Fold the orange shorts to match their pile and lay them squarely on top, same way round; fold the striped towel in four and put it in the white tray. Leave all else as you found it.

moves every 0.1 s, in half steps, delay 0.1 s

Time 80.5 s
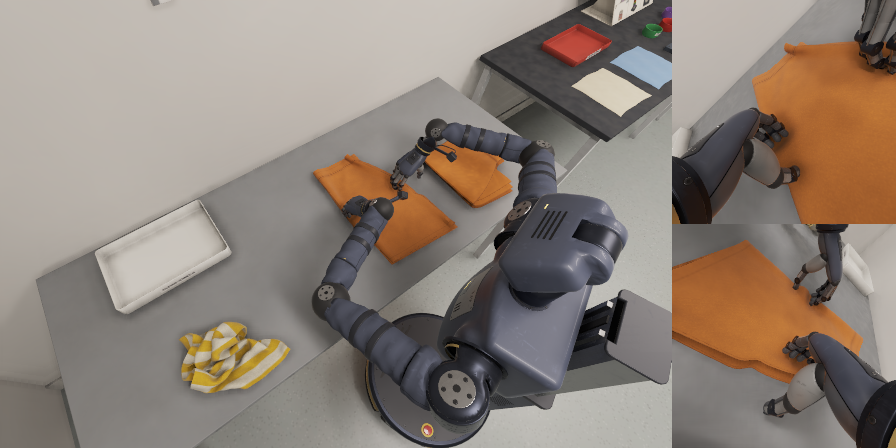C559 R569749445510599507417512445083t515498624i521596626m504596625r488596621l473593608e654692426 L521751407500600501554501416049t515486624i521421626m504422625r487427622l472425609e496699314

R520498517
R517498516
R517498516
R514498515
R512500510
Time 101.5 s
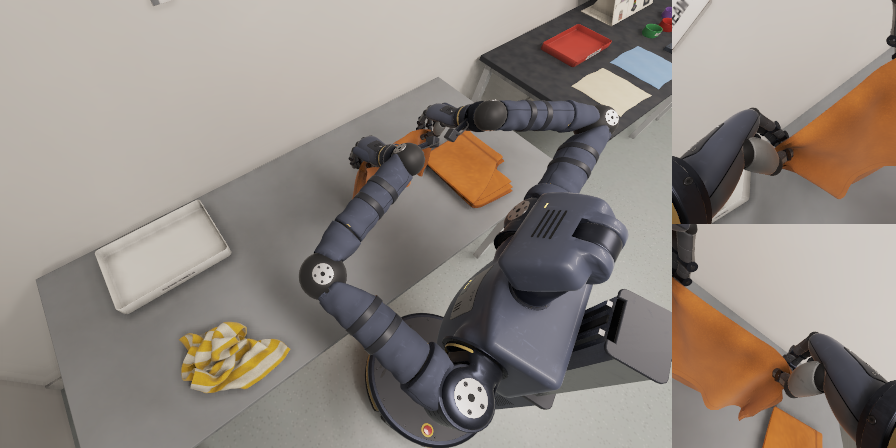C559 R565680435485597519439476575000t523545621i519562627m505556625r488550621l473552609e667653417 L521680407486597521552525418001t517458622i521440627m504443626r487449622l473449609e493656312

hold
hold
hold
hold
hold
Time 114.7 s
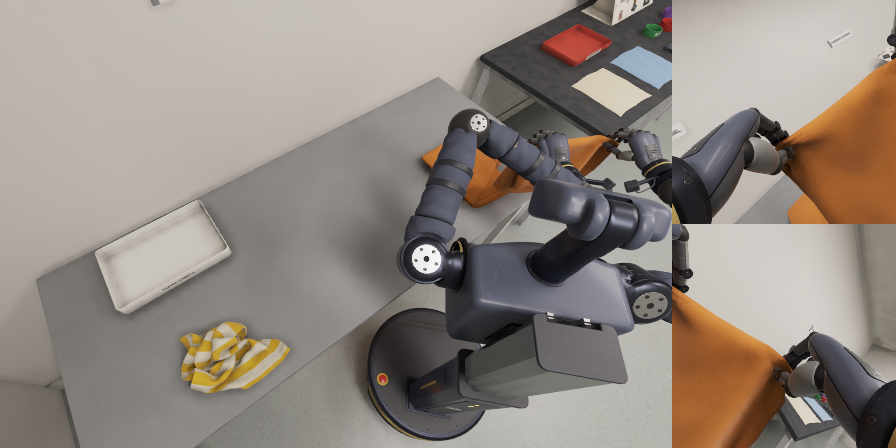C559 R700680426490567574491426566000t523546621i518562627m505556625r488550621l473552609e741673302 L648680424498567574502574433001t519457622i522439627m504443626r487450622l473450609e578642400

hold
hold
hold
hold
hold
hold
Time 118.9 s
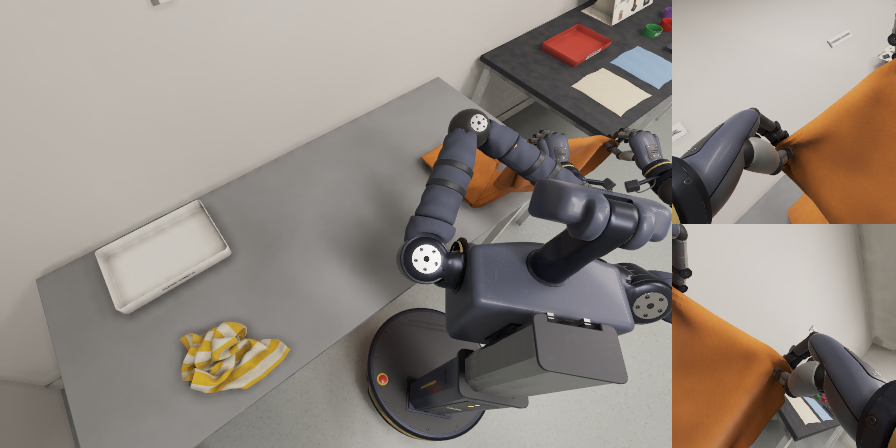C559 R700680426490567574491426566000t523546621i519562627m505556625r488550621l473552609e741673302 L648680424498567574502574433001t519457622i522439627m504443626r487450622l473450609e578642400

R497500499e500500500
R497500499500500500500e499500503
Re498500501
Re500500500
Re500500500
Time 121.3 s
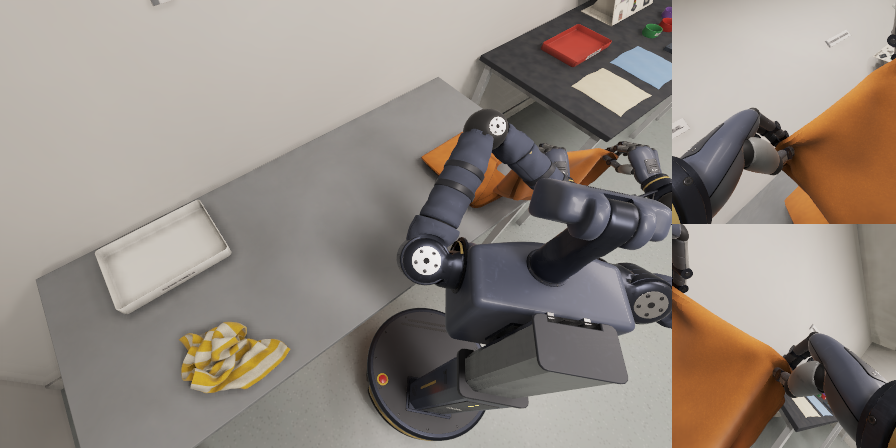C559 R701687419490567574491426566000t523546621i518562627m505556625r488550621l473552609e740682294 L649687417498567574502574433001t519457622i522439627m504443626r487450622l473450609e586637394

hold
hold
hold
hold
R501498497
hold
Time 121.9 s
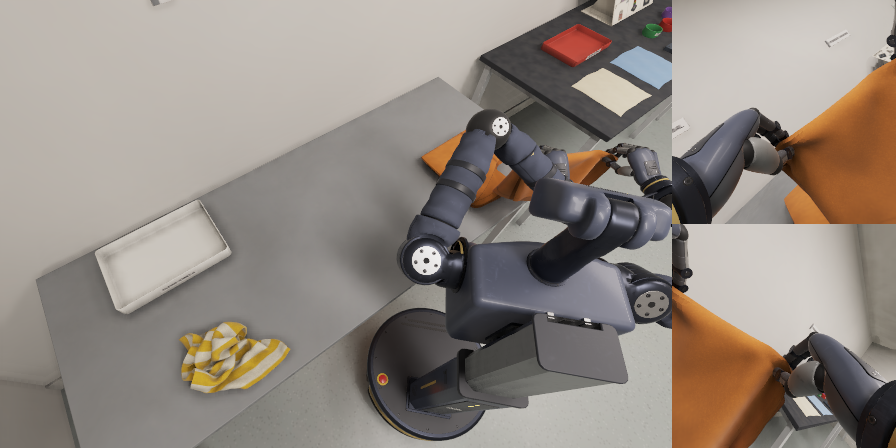C559 R701688419490567574491426566000t523546621i518562627m505556625r488550621l473552609e739683294 L649687416498567574502574433001t519457622i522439627m504443626r487450622l473450609e586637394

hold
hold
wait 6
Re498516501
Re497524504
Re496530502
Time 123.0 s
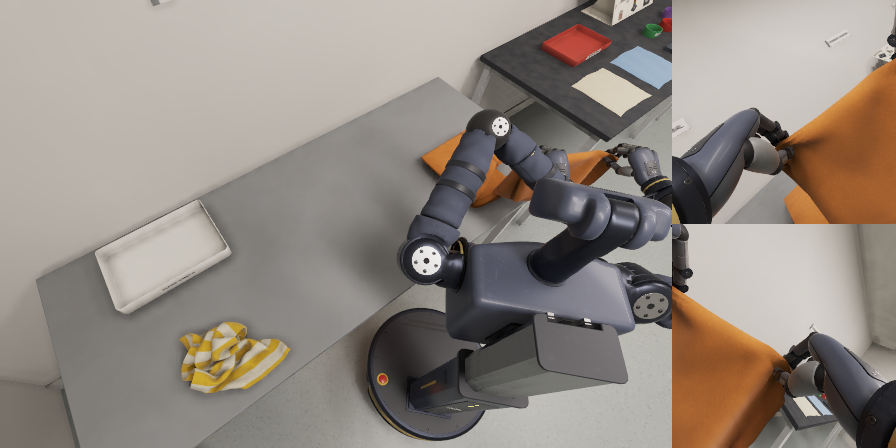C559 R701687418490567574491426566000t523546621i518562627m505556625r488550621l473552609e739685294 L649687416498567574502574433001t519457622i522439627m504443626r487450622l473450609e586637394

Re496528504
Re495534503
Re494536505
Re492542506
Re489548510
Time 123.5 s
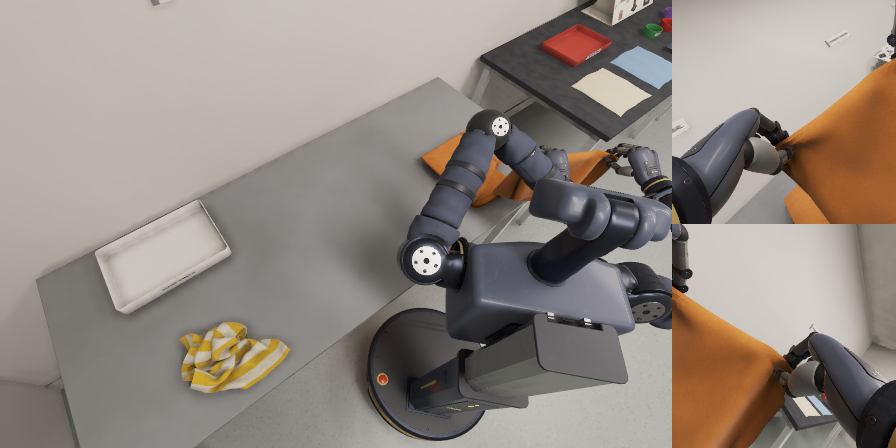C559 R701688418490567573491426566000t523546621i518562627m505556625r488550621l473552609e738695295 L649687416498567574502574433001t519457622i522439627m504443626r487450622l473450609e586637394

Re486552512
Re483556515
Re480560519
Re476562523
R494494510500502500500e484542530 L493494508e488502508
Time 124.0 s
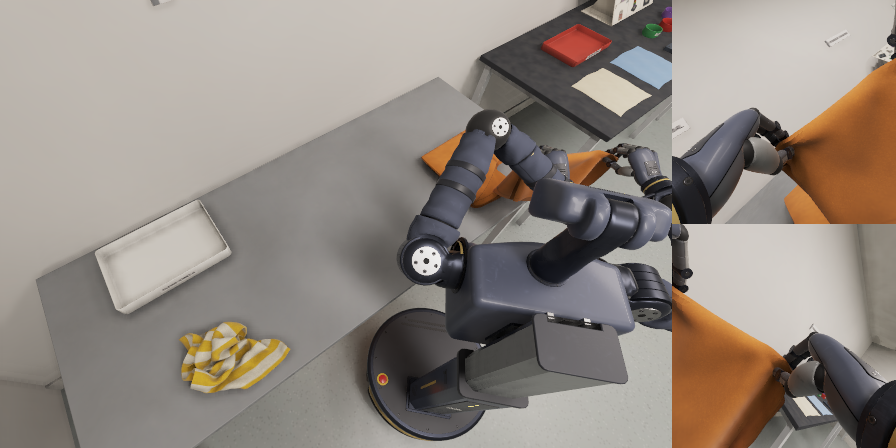C559 R701688418490567573491426566000t523546621i518562627m505556625r488550621l473552609e733710300 L649687416498567574502574433001t519457622i522439627m504443626r487450622l473450609e586637394

R486490521498504501500e497514542 L486492521500502500500e472510521
R480486530497506499500 L480490530497504499500e458512528
R475484535497508499500 L476486537496506500500e447518533
R474482538496508500500 L475484539496506502500e443518533
R472482539496508500500 L476486541497508499500e441518530
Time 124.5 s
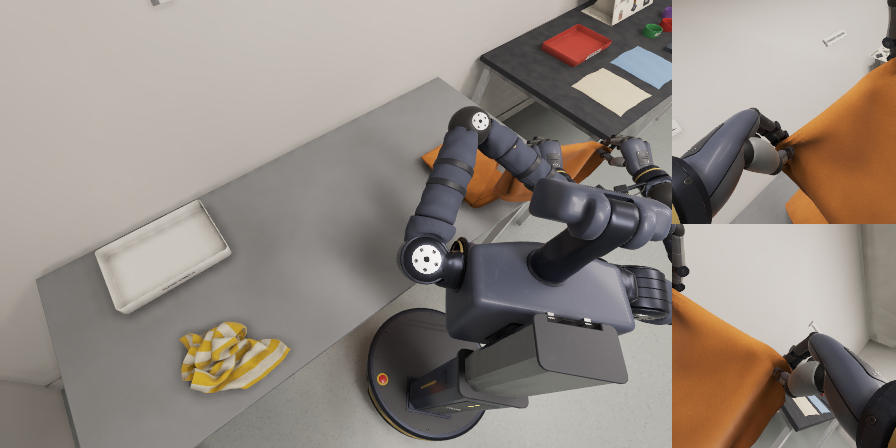C559 R695684428494570571494428570000t523546621i518562627m505556625r488550621l473552609e733711315 L644684426500569572498572431001t519457622i522439627m504443626r487450622l473450609e574641401

R472482539496508500500 L476486546497508499500e439510522
R472482541496510500500 L475484548496508500500
R472482541496510500500 L476484550496508500500
R472486539496510500500 L476486555496508500500
R472490534494512501500 L477488556496510500500
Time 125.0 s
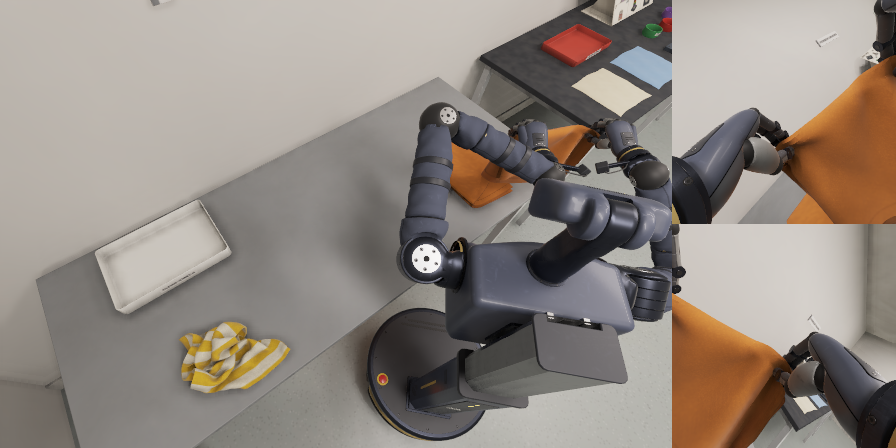C559 R688680438500573568500432573000t523546621i518562627m505556625r488550621l473552609e727713337 L638681439505572569494569428001t519457622i522440627m504443626r487450622l473450609e558642406

R474494533494516501500 L480490557496510500500e445498506
R474494533494520501500 L481492559496514500500e444500504
R475496530494522501500 L481494564494518501500e438504502
R476496528494522501500 L481498568492522502500e436510501
R476496528494522501500 L484496571494524501500e439514499
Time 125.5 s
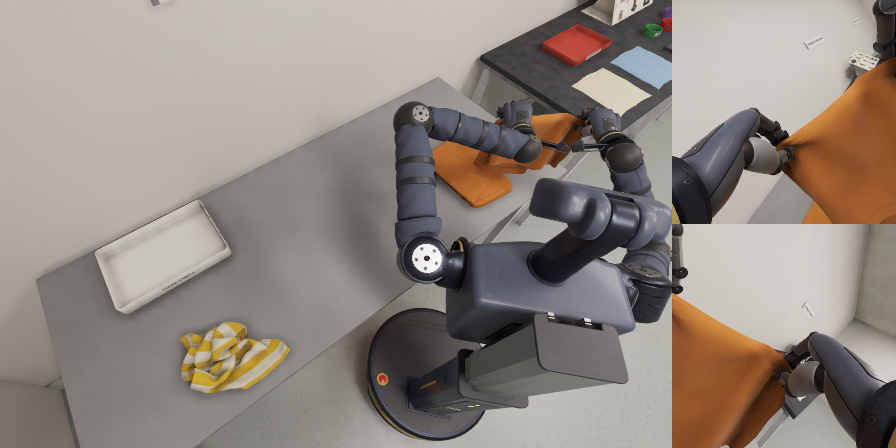C559 R682680447511577562514437576000t523546621i518562627m505556625r488550621l473552609e717712356 L633680456514576563482564426001t520457622i522440627m504444626r487451622l473450609e542643407

R478496527492522502500 L487496572494526501500e450514498
R480498526492524502500 L490496574492526502500e462514499
R480498523495524503500 L492496573492524502500m501513494e473512500
R482498522495522503500 L496496572495524503500e487510502
R486498521494522501500 L502496566495524503500e499506503
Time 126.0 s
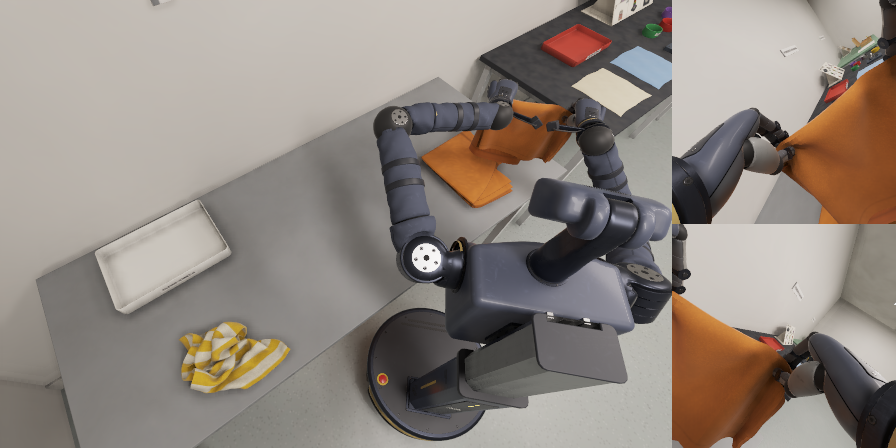C559 R677679453522582554532442575000t523546621i518562627m505556625r488550621l473552609e705708370 L631679476525581553463558428000t521458622i522440627m504445626r487451622l473450609e534646407

R487496518494522501500 L505498563492524502500t500468482r500501500e513500503
R488498515494522501500 L510498555494524501500e523494502
R504500491502492499500 L500494500500500500500
hold
R509498491504494500500
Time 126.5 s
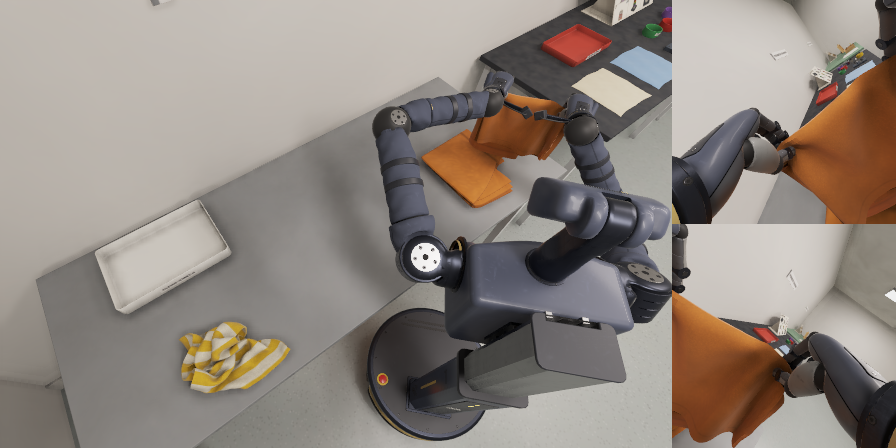C559 R676679455524583551536444575000t523546621i518562627m505556625r488550621l473552609e702707373 L632680479527582550458557429000t521457623i522440627m504445626r487452622l473450609e534646407

R502498499 Li498527488m501512494
R496500500500500500500
Lt500468482
L501498497i499528488
L510486502502500499500l500501500
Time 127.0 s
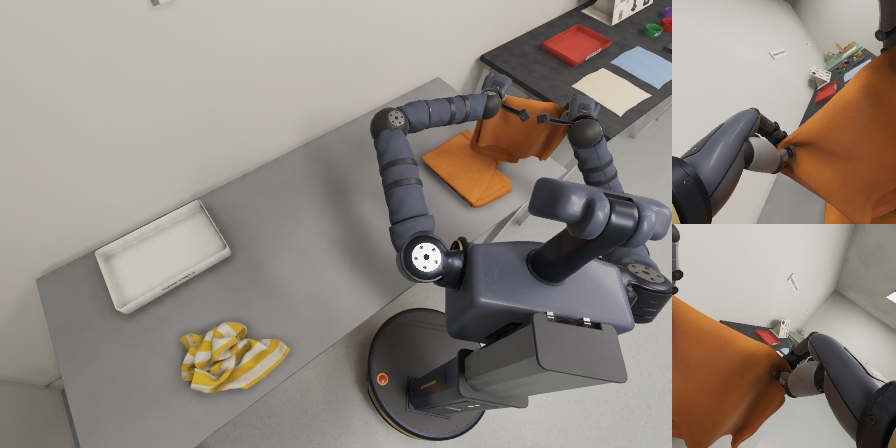C559 R676679455524582551536443574000t523546621i518562627m505556625r488550621l473552609e702707373 L631680479527582550458557429000t522456622i520439627m504446626r487452622l473450609e534647407

Lr500501500
Lt498468482
hold
hold
Lm501512494
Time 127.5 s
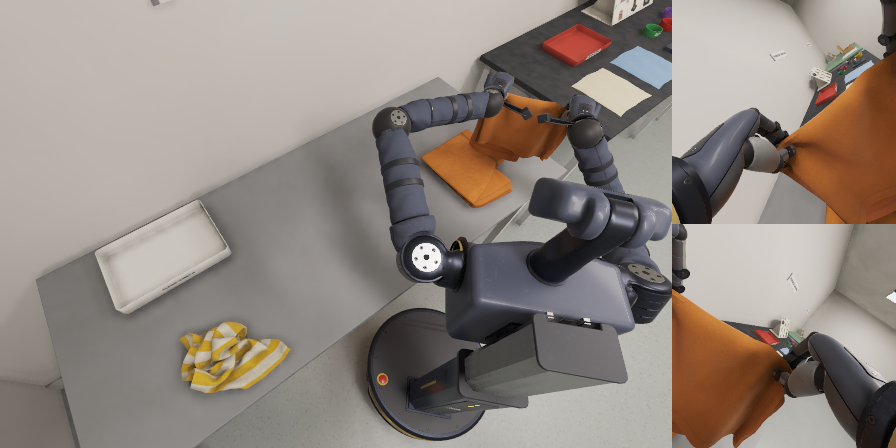C559 R676679455524582551536443574000t523546621i518562627m505556625r488550621l473552609e702707373 L631680479527582550458557429000t523457623i522439627m504446626r487453622l473450609e533647407

Li497529488
hold
hold
Lt498467481i497529487
hold
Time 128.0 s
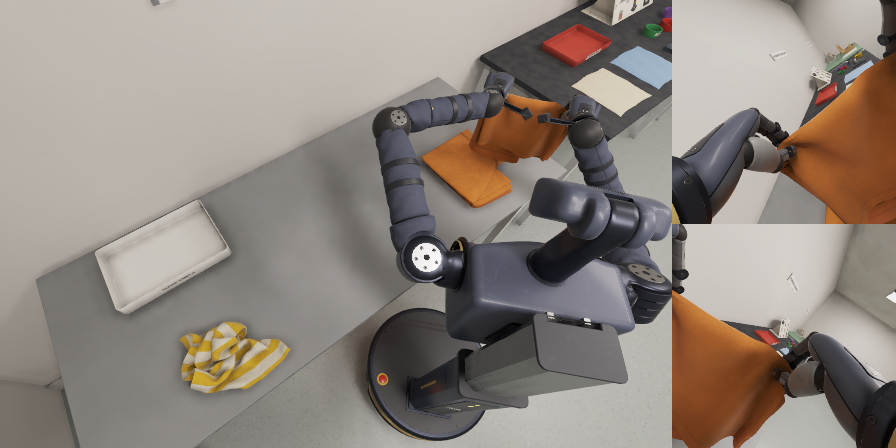C559 R676679455524582551536443574000t523546621i518562627m505556625r488550621l473552609e702707373 L631680479527582550458557429000t523457623i522440628m506446626r487453622l473450609e533647407

hold
hold
hold
hold
hold
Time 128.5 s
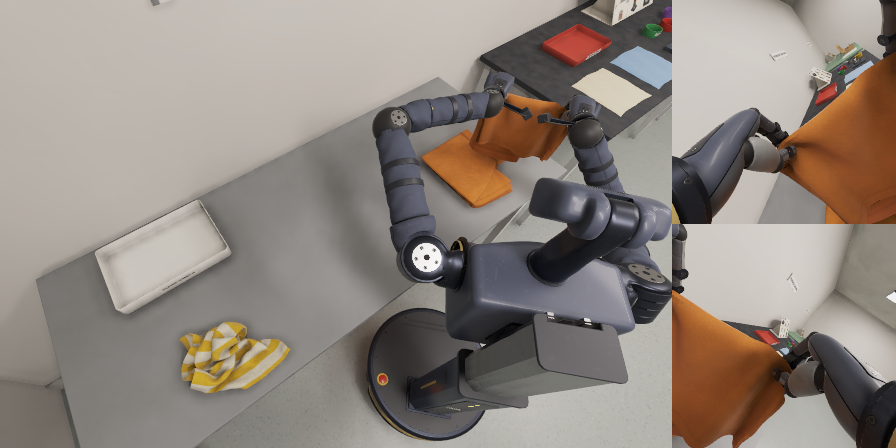C559 R676679455524582551536443574000t523546621i518562627m505556625r488550621l473552609e702707373 L631680479527582550458557429000t523457623i521440628m506446626r487453622l473450609e533647407

hold
hold
hold
hold
hold
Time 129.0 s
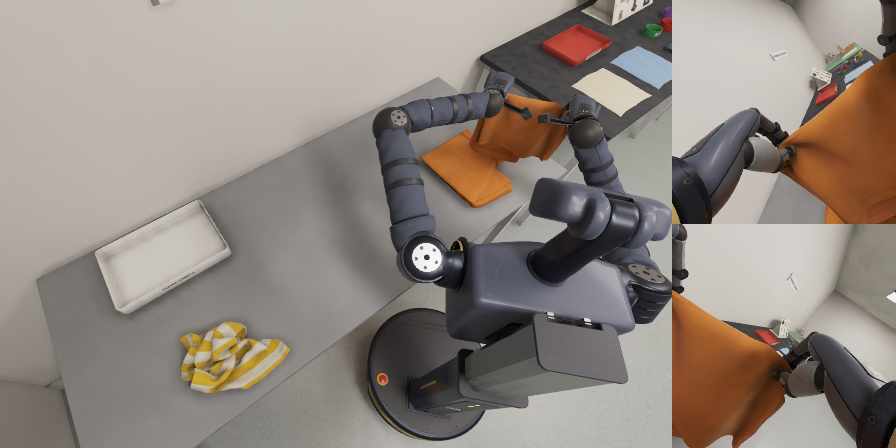C559 R676679455524582551536443574000t523546621i518562627m505556625r488550621l473552609e702707373 L631680479527582550458557429000t523457623i521440628m506446626r487453622l473450609e533647407

hold
hold
hold
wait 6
R498498501500504500500 L501498506500504500500
R497498504500506500500 L505498513500508500500
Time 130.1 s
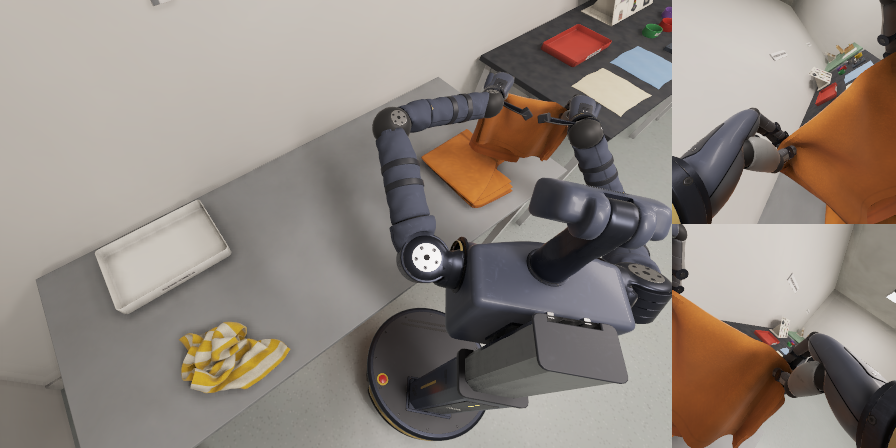C559 R676679455525582551536443574000t523546621i518562627m505556625r488550621l473552609e702707373 L632680479527582550458557429000t523457623i521440628m506446626r487453622l473450609e533647407

R494500505500506500500 L505500518500510500500
R494500505500508500500 L505500520500512500500
R494500505500510500500 L509500522499512498500
R494498505500510500500 L510498524499514498500
R492498506500510500500 L509498527500516500500
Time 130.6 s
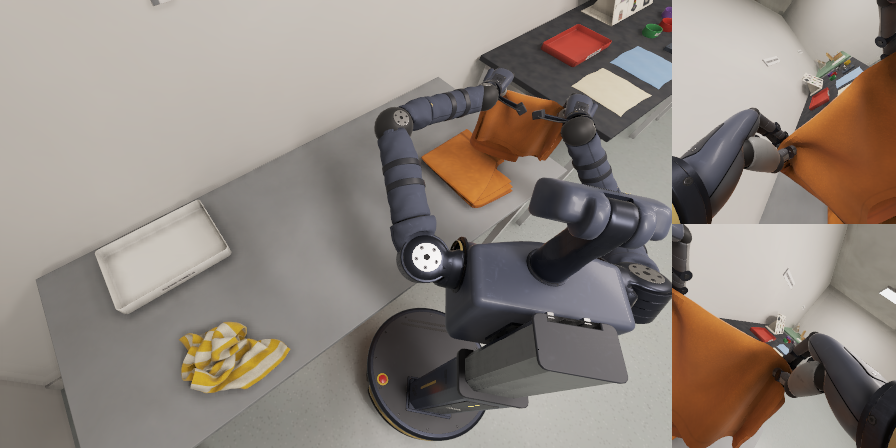C559 R675680456528583549541444571000t523546621i518562627m505556625r488550621l473552609e698706376 L634680485533583546451556434000t523457623i521440628m506447626r487453622l473450609e536647407

R492500506500510500500 L509498527500516500500
R494500505500510500500 L508498525499514498500
R494500505500510500500 L507496523500514500500e525496501
R494498505500510500500 L510494524500514500500e519526511
R493498508500510500500 L509496527499514498500e511564521
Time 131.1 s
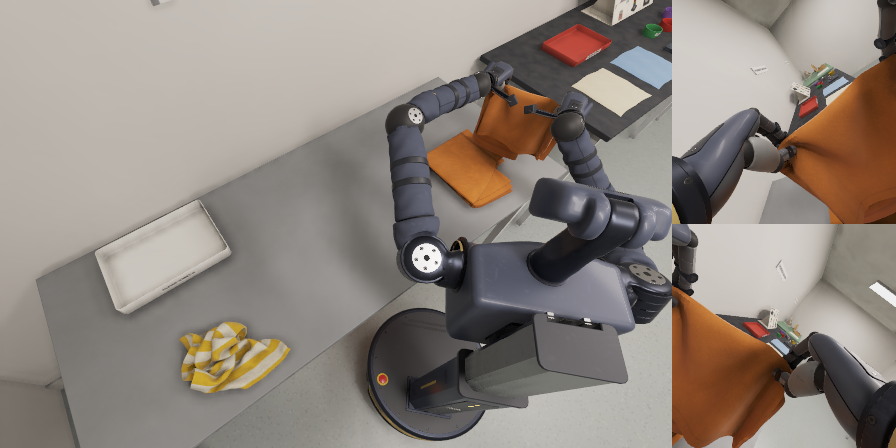C559 R673680458533583546548444567000t523546621i518562627m505556625r488550621l473552609e694704379 L637680492538583541441556441000t524457623i521440627m506447626r487453622l473450609e543647408

R493500508500510500500 L510500529500514500500m499511494
R493502508500510500500 L507500528500514500500
R494500505500510500500 L508498525500514500500
R496498504500510500500 L507498523502514499500l500501500
R496498504500508500500 L505500520502512499500
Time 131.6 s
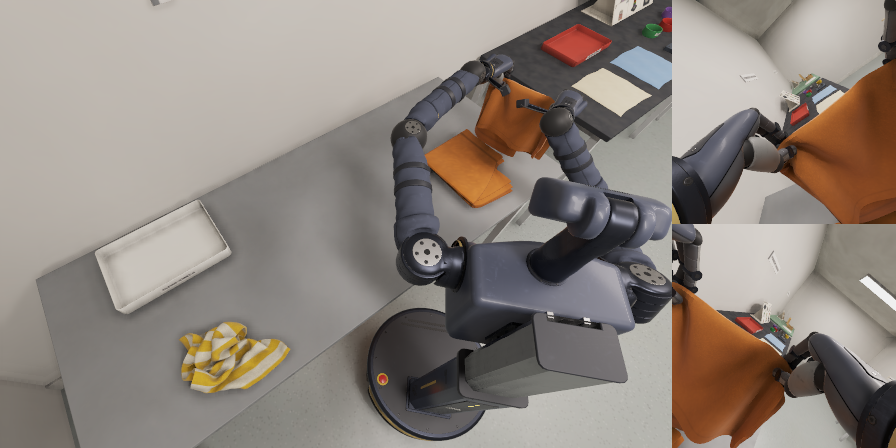C559 R672680460537583542554444563000t523546621i518562627m505555625r488550621l473552609e689702382 L639680499544583534435556449000t524457623i521440627m504447626r487453622l473451609e551664412

R496500504500506500500 L505500518500510500500
R496500502500506500500 L504500512500508500500
L504500503
R499498498
hold
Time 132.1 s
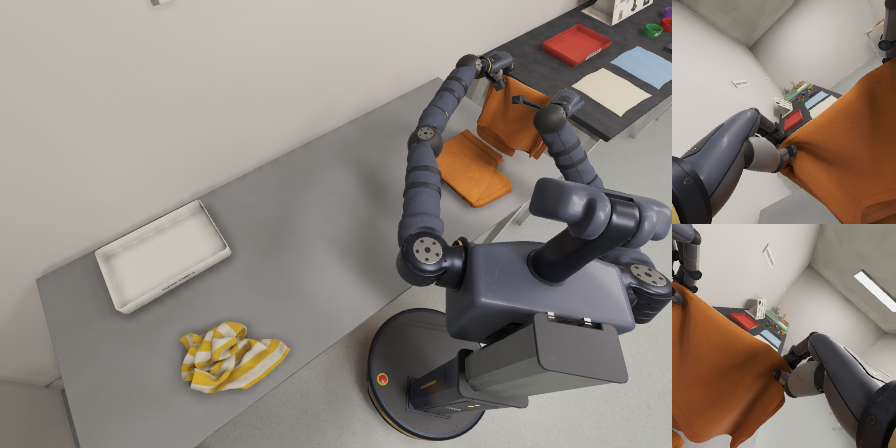C559 R671680461539583540557444560000t523546621i518562627m505555625r488550621l473552609e687702383 L641680502547583531431556454000t524457623i521440627m504447626r487453622l473451609e559667412

hold
hold
hold
L500496500
hold
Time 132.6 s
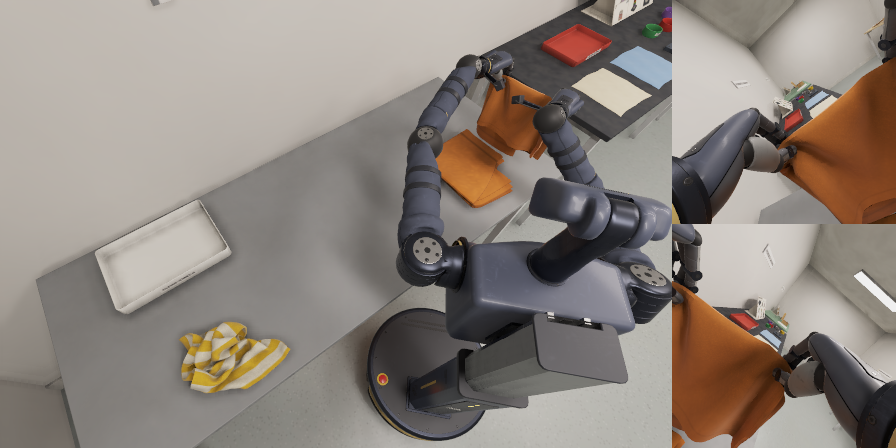C559 R671680461539583540557444560000t523546621i518562627m505555625r488550621l473552609e687702383 L641680502546583531431556454000t524457623i521440627m504447626r487453622l473451609e560666412

hold
hold
L499498498
hold
hold
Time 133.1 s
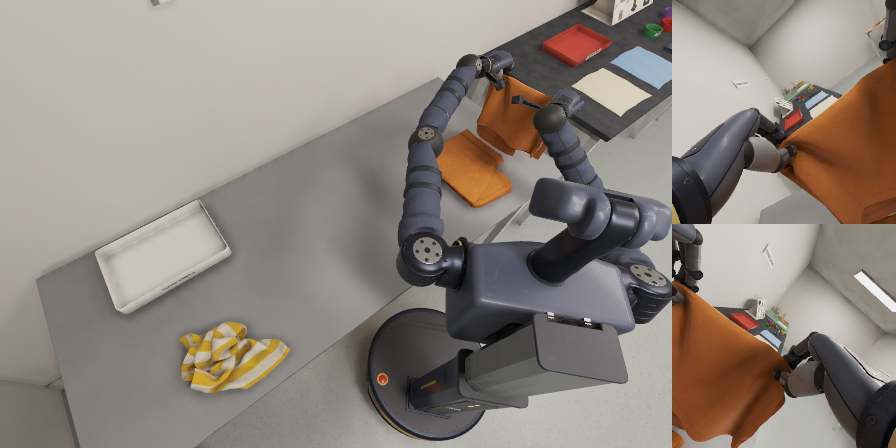C559 R671680461539583540557444560000t523546621i518562627m505555625r488550621l473552609e687702383 L641680502546583531431556454000t524457623i521440627m504447626r487453622l473451609e560666412

R497506499 L497506499
R493512499 L493512499
R490518498 L488518499500502500500
R487520497 L487520500
R487524497 L487522497
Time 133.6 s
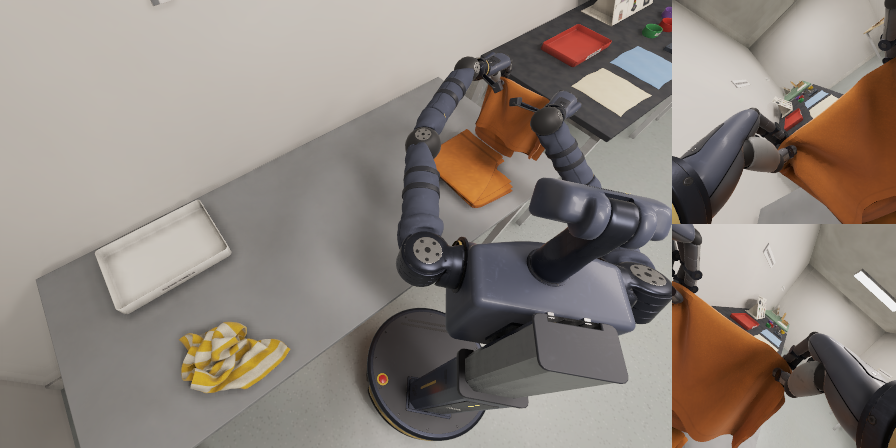C559 R670684461539583540557444560000t523546621i518562627m505556625r488550621l473552609e687704383 L639683502546583531431556454000t524457623i521440627m504447626r487453622l473451609e557669412

R487524496503500501500 L487524496
R486526494 L486528494
R483526493 L484528495
R482528491 L482528491502500499500
R484530490e499514494 L483530488
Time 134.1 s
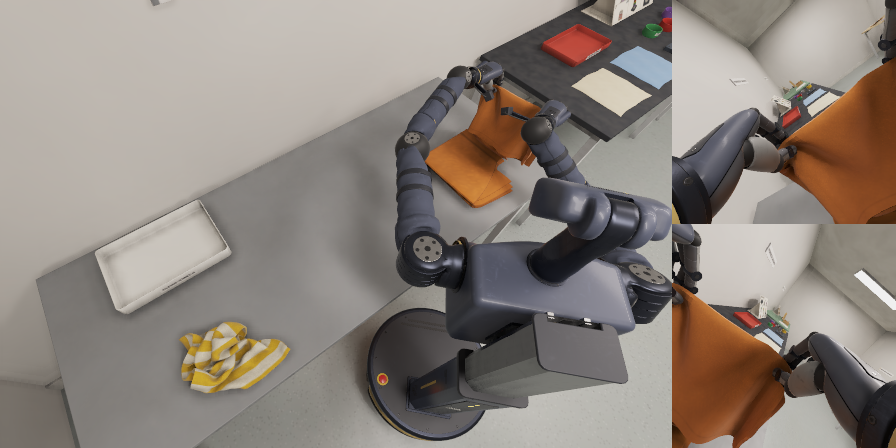C559 R666691460538583541557444560000t523546621i518562627m505556625r488550621l473552609e685709381 L635691501547583531431556454000t524457623i521440627m504447626r487453622l473451609e549674413

R483530488501500497500 L481530489
R482530487 L481530489499500498500e468516498
R480530488 L482528487e464512496
R480528488 L479528486e468514498
R479528486 L479530486e469518496
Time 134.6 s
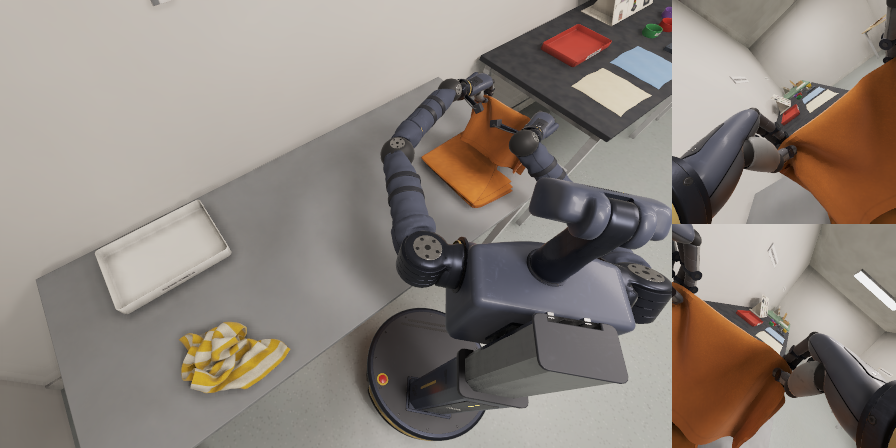C559 R660700457539582542556443560000t523546621i518562627m505555625r488550621l473552609e684714379 L630700498547582532431557454000t524457623i521440627m504447626r487453622l473451609e539678412

R480526488 L480528488e470514495
R482528487 L480526488502500499500e470516495
R481526485 L479526486e467514492
R479524486 L479526486e472514494
R479524486 L479522486e475510495
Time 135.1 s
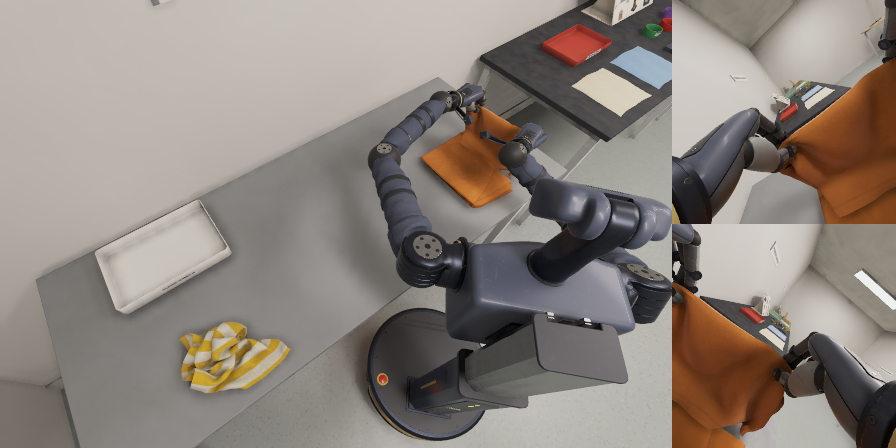C559 R656707454539582542556443560000t523546621i518562627m505556625r488550621l473552609e682718377 L625707495548582532432558455000t524457623i521440627m504447626r487453622l473451609e531682410

R480522488 L480522488
R482518487 L482520487
R485518488 L485518488
R485516488 L485516488
R486514489 L486514489
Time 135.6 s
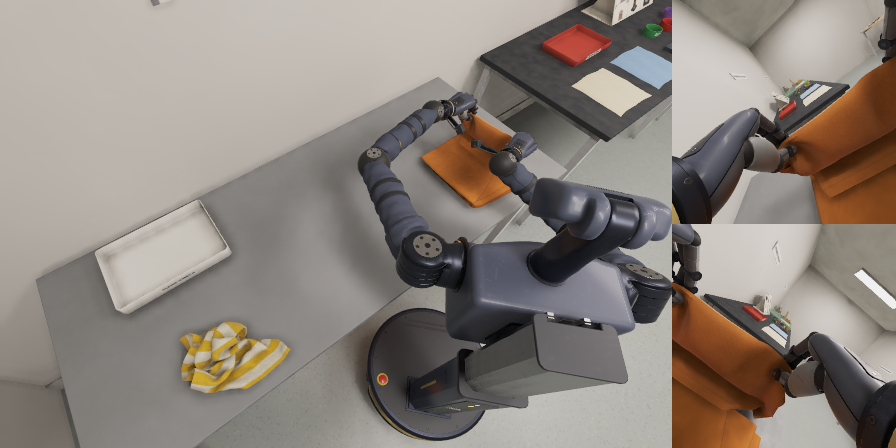C559 R651713450539582542556443560000t523546621i518562627m505555625r488550621l473552609e679721375 L620713491548582532432558455000t524457623i521440627m504447626r487453622l473451609e525685409

R488510490 L487510493
R493506495 L493504495
hold
hold
hold
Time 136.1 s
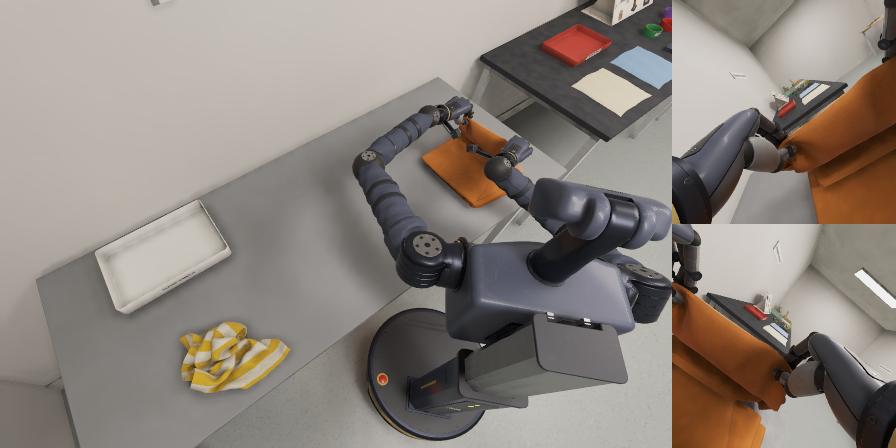C559 R648715449539582542556443560000t523546621i518562627m505555625r488550621l473552609e678722375 L618715490548582532432558455000t524457623i521440627m504447626r487453622l473451609e523686408

hold
hold
L500500500
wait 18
R493496495 L493496495498500501500
R486494489 L486494489
R478494484499502503500 L478492487499500503500
R476494483497502504500e472510498 L474494484497500504500
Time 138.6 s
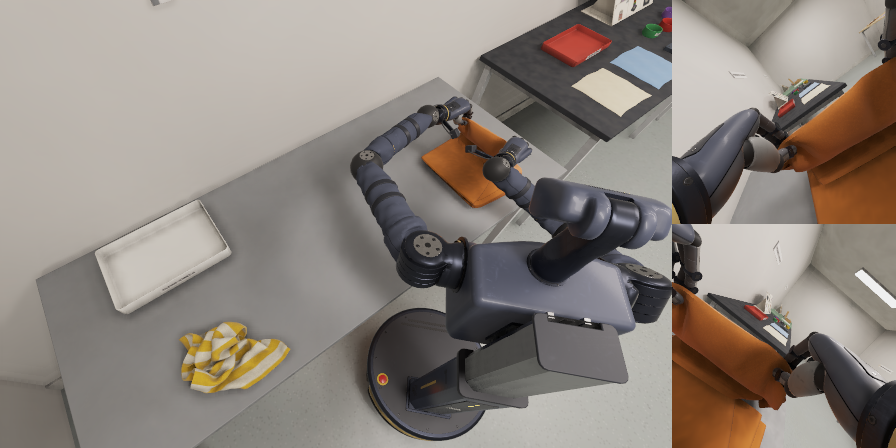C559 R646714447539582541557443560000t523546621i518562627m505555625r488550621l473552609e676722375 L615714488547583531431556454000t524457623i521440627m504447626r487453622l473451609e520684407

R475494481e459524489 L473496482497500504500
R474498480496500502500e452532484 L474498480497502504500
R472500480496500504500e450530485 L472498480496502504500
R472502480e452524484 L472500480496500504500
R475504481496502502500e458522483 L473504482497500504500
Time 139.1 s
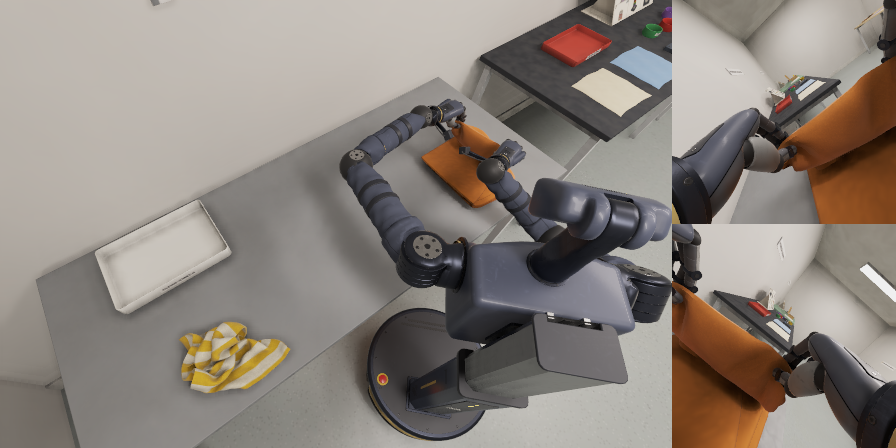C559 R637714441536585538559447561000t523546621i518562627m505555625r488550621l473552609e664729372 L607714482544585528429552453000t524457623i521440627m504447626r487453622l473451609e512680404

R478506482496500502500e463518485 L476506483497500504500
R478506484497500504500e470514486 L481506485497500504500
R483504488e476510488 L485504488
R492502493 L491502491
hold
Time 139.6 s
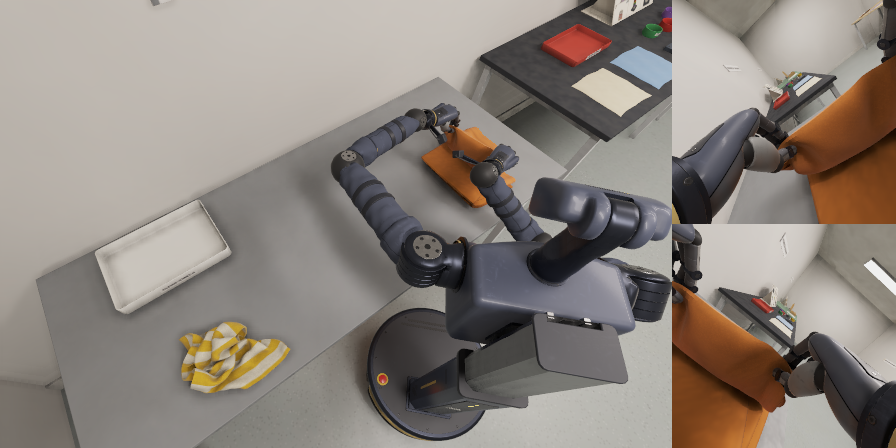C559 R633715438535586537560449562000t523546621i518562627m505555625r488550621l473552609e656733368 L602715479542586528428550452000t524457623i521440627m504447625r487453622l473451609e507679401

L500500500498500501500
hold
hold
R499500498
hold
hold
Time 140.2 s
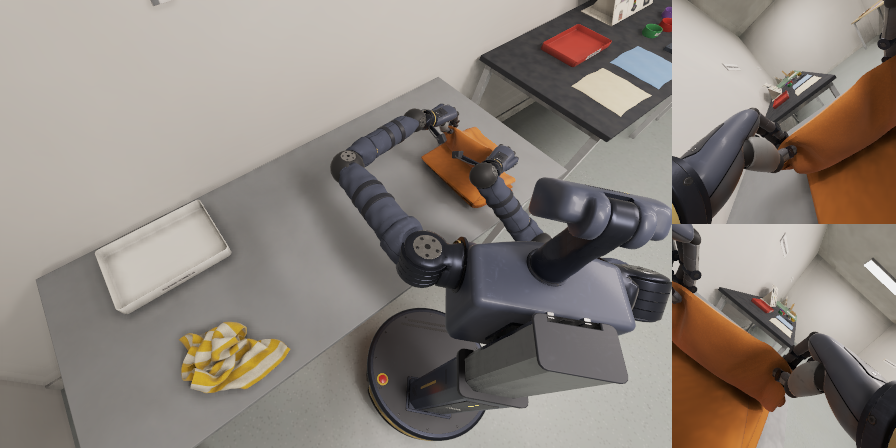C559 R633715438535586537560449562000t523546621i518562627m505555625r488550621l473552609e657733368 L602715479542587527428550452000t524457623i521440627m504447625r487453622l473451609e507679402

hold
R496506497498500501500 L496504497
R493512495 L493510495
R489516492 L490516494501500502500
R489518492498500501500 L489518492
R489520492 L488522490
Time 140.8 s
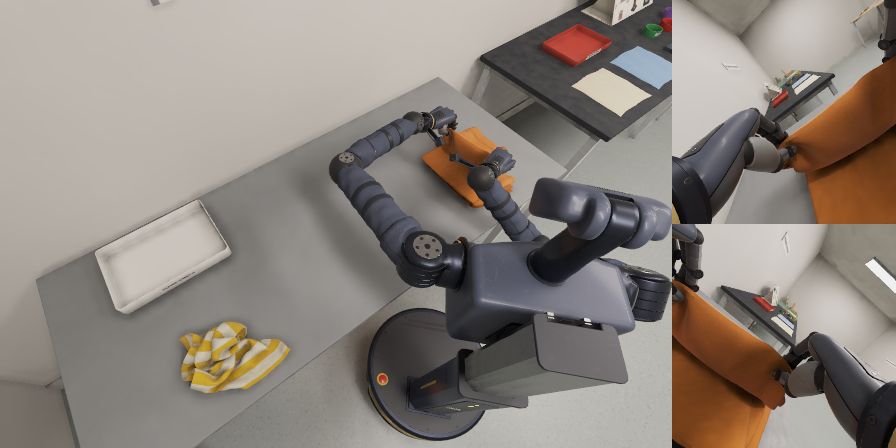C559 R631719437534587536560451563000t523546621i518562627m505555625r488550621l473552609e655734367 L601719478541587527427549452000t524457623i521440627m504447625r487453622l473451609e505680401

R488524490499500503500 L488524490498500501500e490502494
R488526490499500503500 L488526490
R488526490e500506491 L488526490499500503500
R488528490496502502500e501504493 L488528490
R488528490e501506493 L488528490499500503500
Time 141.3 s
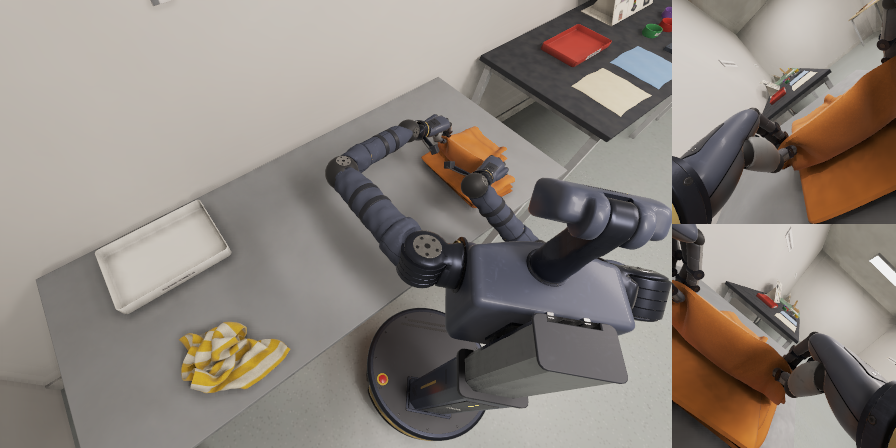C559 R628726434533588534561453564000t523546621i518562627m505555625r488550621l473552609e655737364 L598726476540588527427548452000t524457623i521440627m504447625r487453622l473451609e503682399

R489530492497500504500e502508490 L489530492497500504500
R492530493497500504500e504508489 L489530492497500504500
R492530493497500504500e503508492 L491530491497500504500
R491530491496500502500e504506494 L492530493497500504500
R492528493495500503500e504504494 L493528495497500504500
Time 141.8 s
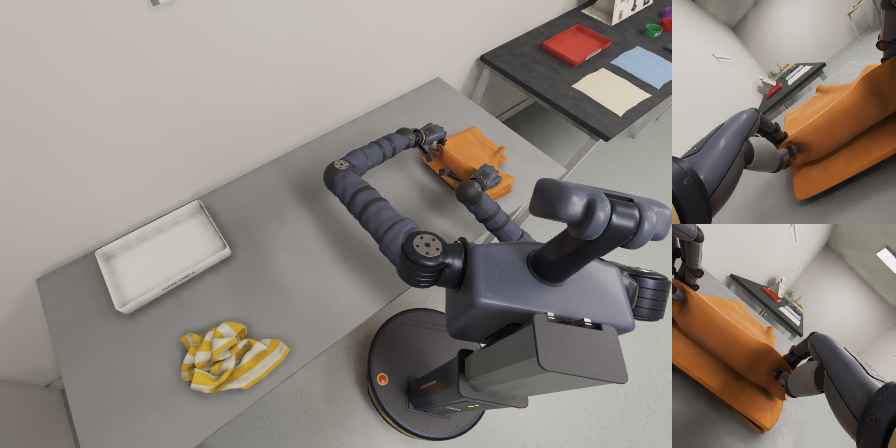C559 R625735432531590531562456565000t523546621i518562627m505555625r488550621l473552609e656739362 L594735473537590524425544451000t524457623i521440627m504448625r487453622l473451609e502685398

R493526495e504504496 L495526494497500504500
R493524495497500504500e504504496 L496524496
R496524496497500504500e507504496 L496524496499500503500
R498522496e507502496 L496522496499500503500
R498520496498500501500e505502497 L498520496497500504500
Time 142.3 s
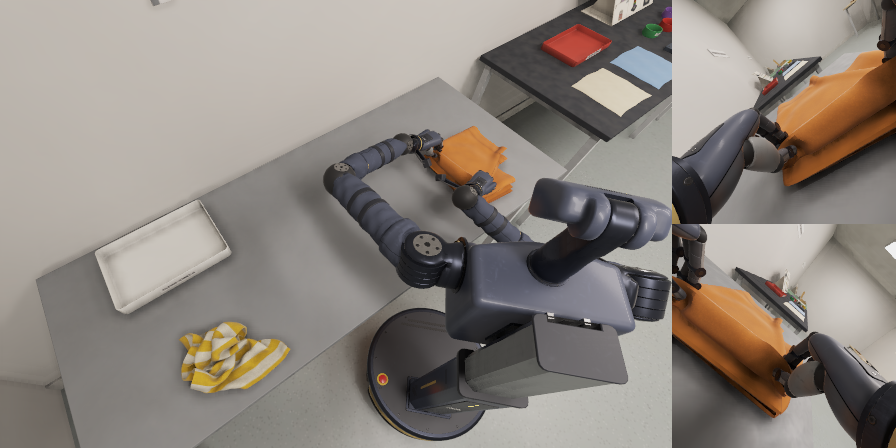C559 R623741431528591530563459566000t523546621i518562627m505556625r488550621l473552609e657740361 L593740472535591524424542450000t524457623i521440627m504447625r487452622l473451609e502687397

R499514498e504502498 L497518499
L498512501
hold
Lr500501500
R503508501498502501500
hold
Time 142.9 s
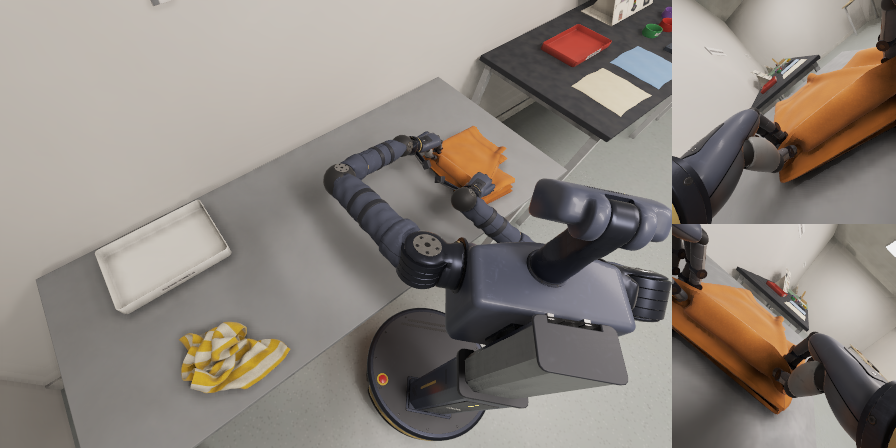C559 R623742430528591530563459566000t523546621i518562627m505556625r488550621l473552609e657740361 L593741472534591523424541450000t524457623i521440627m504447625r487453622l473451609e502687397

R501500502500500500500
hold
hold
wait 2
R501500502
hold
